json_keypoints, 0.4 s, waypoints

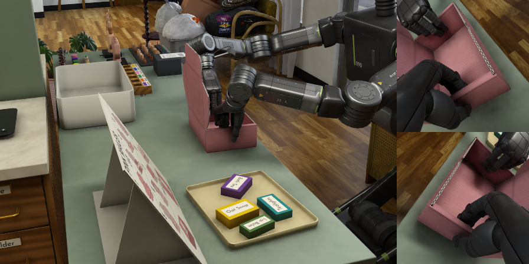R 607 -100 45, 1 -5 -100, 3 100 -5, 8, tips 15 35 125, 24 58 126, 6 58 126, -10 41 66, -21 39 59. L 616 126 40, 3 3 -100, -1 100 3, 4, tips 13 -36 123, 23 -55 123, 5 -56 122, -10 -44 55, -22 -42 51. Base. Camera 1069 1411 636, -24 -89 -39, -96 27 -3
{"right": {"points": [605.4, -93.7, 164.7, 606.2, -113.9, 45.6, 607.1, -86.0, 44.2], "thumb": [15.1, 35.4, 125.0], "index": [24.1, 58.4, 125.6], "middle": [6.4, 58.2, 125.9], "ring": [-9.7, 40.9, 66.3], "little": [-21.1, 39.2, 59.4]}, "left": {"points": [612.5, 122.5, 160.3, 615.9, 138.4, 40.8, 616.2, 114.0, 40.0], "thumb": [13.1, -35.7, 122.8], "index": [22.7, -54.7, 123.0], "middle": [5.2, -55.5, 121.9], "ring": [-9.8, -43.8, 54.7], "little": [-22.2, -42.0, 51.2]}, "base": [0.0, 0.0, 0.000]}

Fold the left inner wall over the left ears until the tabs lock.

{"right": {"points": [605.8, -92.6, 160.8, 605.5, -109.1, 41.5, 606.1, -89.2, 40.4], "thumb": [15.2, 39.0, 123.8], "index": [23.5, 57.9, 125.5], "middle": [6.4, 58.2, 124.8], "ring": [-10.0, 40.9, 69.3], "little": [-20.9, 39.2, 59.4]}, "left": {"points": [613.4, 121.2, 135.6, 613.4, 137.4, 16.2, 613.6, 117.5, 15.2], "thumb": [18.0, -58.6, 113.9], "index": [21.9, -48.0, 121.4], "middle": [5.3, -49.3, 119.9], "ring": [-9.9, -43.2, 56.1], "little": [-21.9, -42.0, 51.3]}, "base": [-0.2, 0.0, 0.000]}
